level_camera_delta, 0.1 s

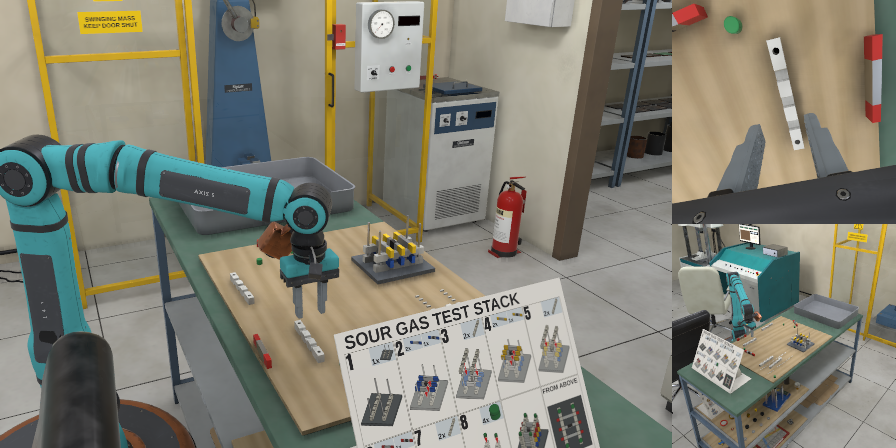R -49 664 1113, 0 100 1, -92 1 -39, 38. Base. Camera 758, 0 39 92, 100 -1 0

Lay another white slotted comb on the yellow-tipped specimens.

R496515492499500500500 B500500500
